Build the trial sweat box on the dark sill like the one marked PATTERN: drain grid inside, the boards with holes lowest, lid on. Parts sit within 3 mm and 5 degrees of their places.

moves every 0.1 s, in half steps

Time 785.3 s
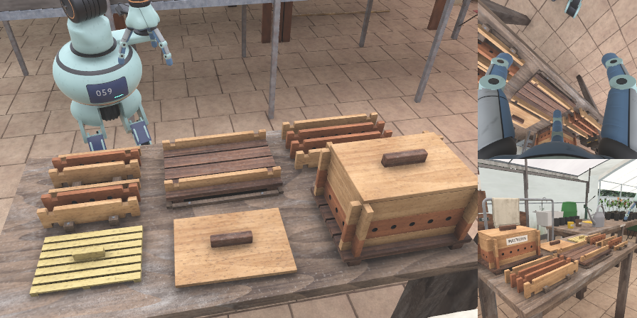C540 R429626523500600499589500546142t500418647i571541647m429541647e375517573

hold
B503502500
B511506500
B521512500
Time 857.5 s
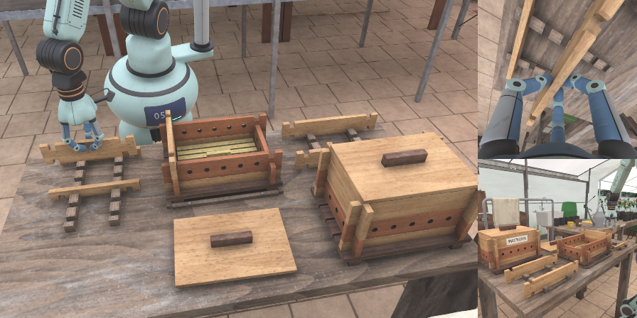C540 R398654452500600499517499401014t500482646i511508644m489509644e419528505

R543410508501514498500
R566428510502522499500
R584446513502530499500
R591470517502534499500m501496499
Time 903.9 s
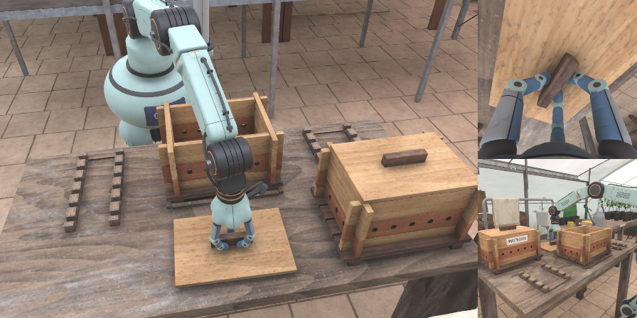C540 R493683394500600499515499401025t500479648i517512648m483512648e461586468

Rt500515492i487489491m512490491
Rt500521489i482487487m515487487
Ri485487490m511487491
R501496498i492487493m507487493
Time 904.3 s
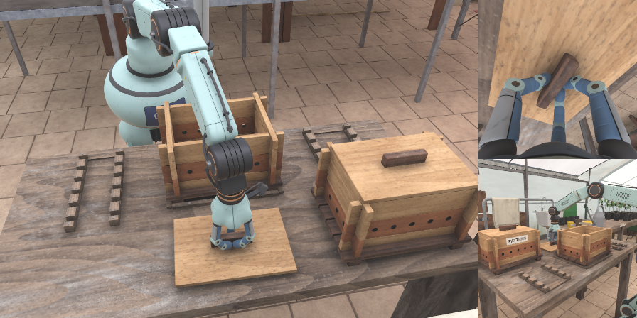C540 R493684394500600499515499401015t500480647i508510642m491510643e461587468

R501482498t500518491i497486495m505486494
R500464500498500499500m504486495
R500442500
R500424500i490490493m510490493
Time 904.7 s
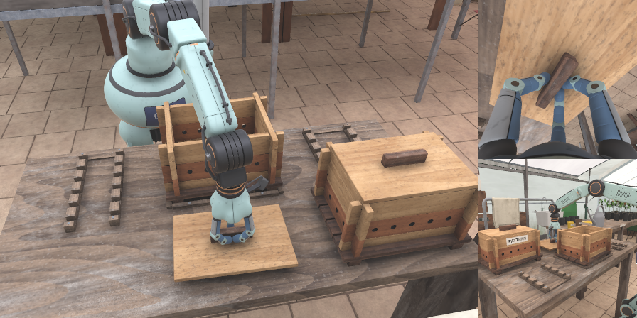C540 R493677394500600498515498401015t500479647i508509642m491509643e461582469

R500408500
R499404502
R499396502
R500398506
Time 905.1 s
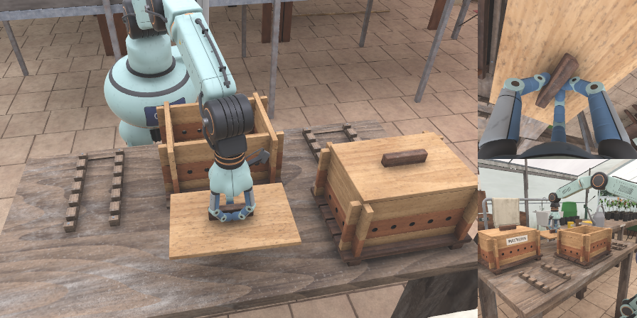C540 R493659394500600498515498401013t500479647i506510642m493510642e459572473

R497398518
R494404536502498501500
R492418558i493489494
R489436576
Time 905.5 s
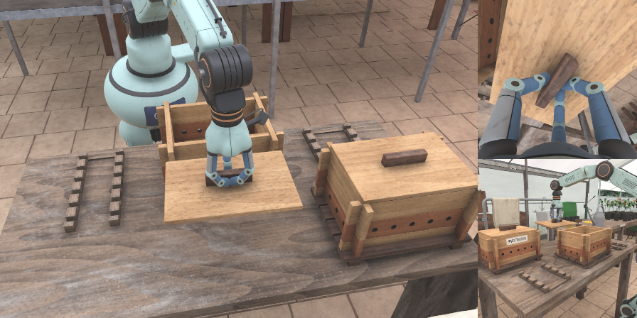C540 R492637402500600498516498401013t500479647i506510642m493510642e457557481

R485456591504500501500
R486476596
R487488600504498501500
R484494601504498501500
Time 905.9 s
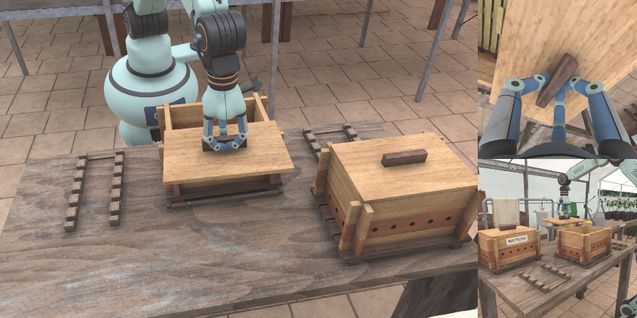C540 R490631420500600500516500401013t500479647i506510642m493510642e452539496

R484494601504498501500
R485494600504498499500
R484496601
R484496601504498501500i494488494m507489494
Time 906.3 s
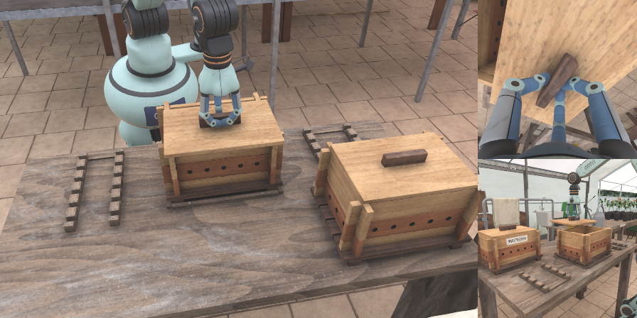C540 R486630445500600501518501402013t500479647i506510642m493510642e447527511

R486496594506498502500
R490498580
R492510560
R494520538
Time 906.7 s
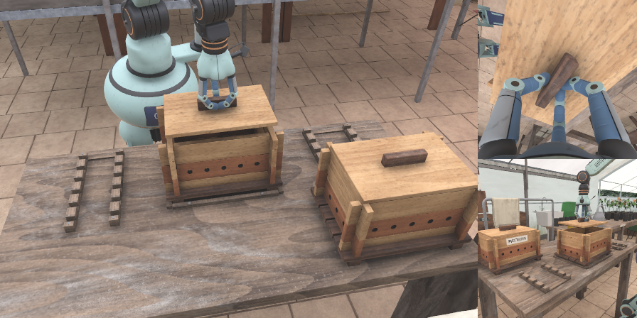C540 R483631463500600503519503402013t500479647i506510642m493509642e443522521

R498516516
hold
hold
hold
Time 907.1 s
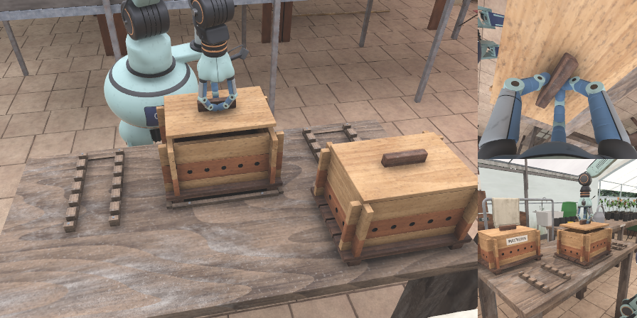C540 R483634465499600504519504402013t500479647i506510642m493509642e443522521

hold
hold
hold
R500506500501498502500
R498516499
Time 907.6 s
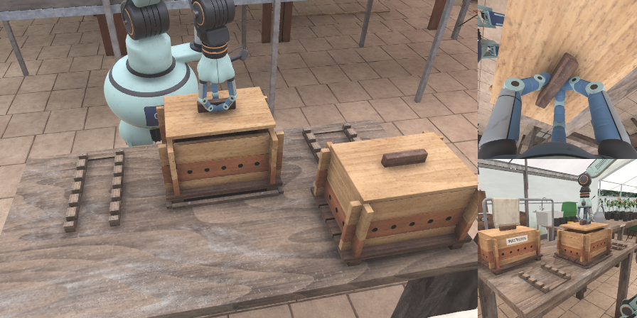C540 R483635465498600504519505402013t500479647i506510642m493509642e443522521

R500520500501500502500
R499518502i494487494m506488494
R499514502
R500510500
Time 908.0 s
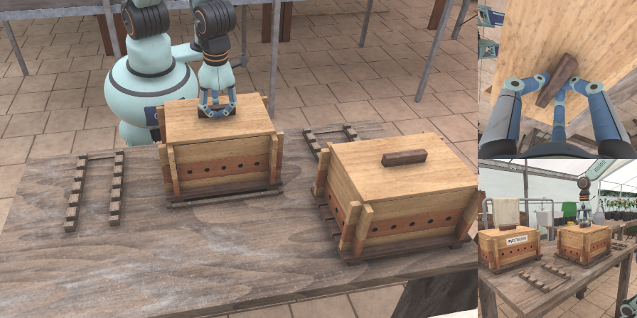C540 R483639465498600505519505402013t500479647i506509642m493509642e445523518

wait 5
R499500502t500510496i497494497m503494497
R500496500t500499500i499500500m501500500
R500480500t500498500i502501500m498501500
R500460500t500496499i504502500m496502500
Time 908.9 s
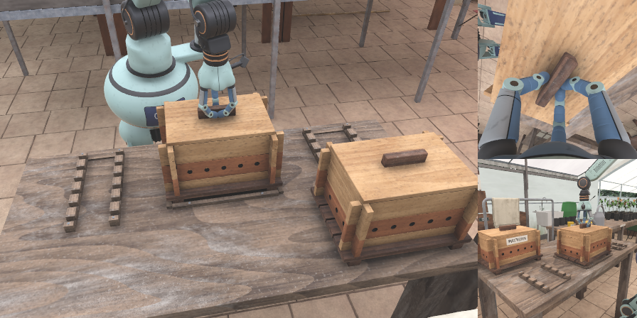C540 R483639465498600505519505402015t500477647i506510642m492510643e445523519

R499442504t500491499i513505501m488505501
R498434508t500480499i525510503m476510503
R497432520t500485500i523509504m478509504
R496436530t500492500i516506503
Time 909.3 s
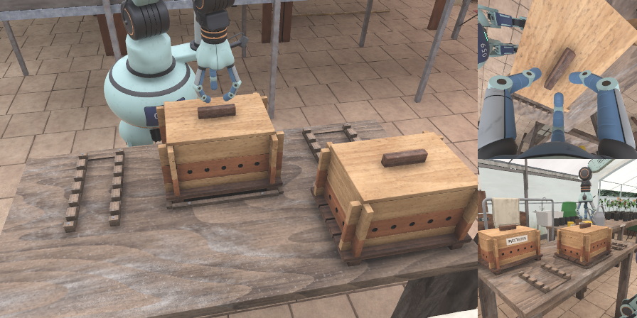C540 R483626466498600505519505402047t500463647i523516644m477516645e440520526

R494444529m492503501
R495456524i504501500m496501500
R498476514i502500500
hold
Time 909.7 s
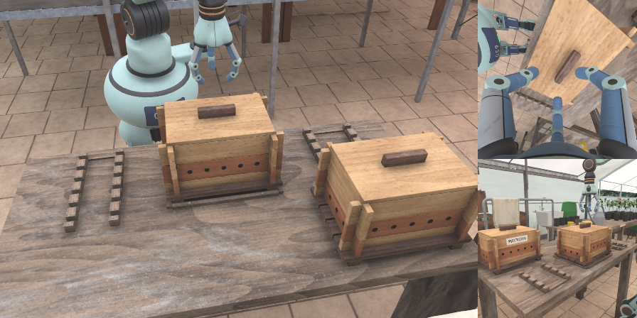C540 R482615472498600504519505402065t500459647i535520646m465521646e435517533

hold
hold
hold
hold
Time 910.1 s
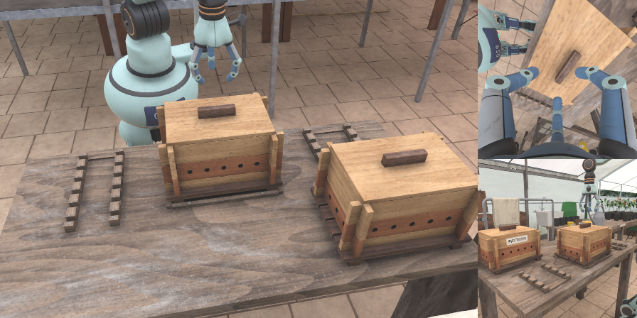C540 R482615472498600505519505402066t500459647i535520646m465521646e435517533

hold
hold
hold
hold
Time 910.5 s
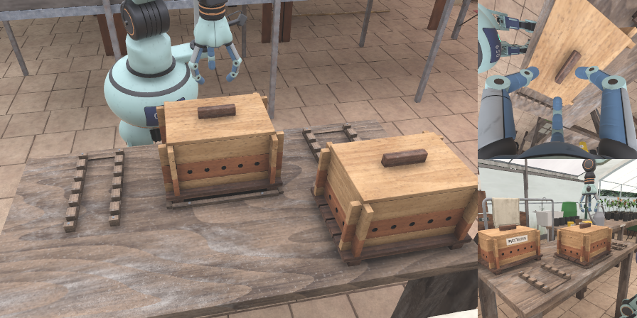C540 R482615472498600505519505402066t500459647i535520646m465521646e436517533

hold
hold
hold
hold
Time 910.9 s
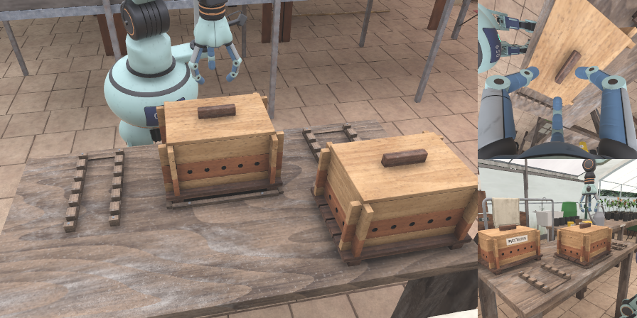C540 R482615472498600505519505402066t500459647i535520646m465521646e436517533

done
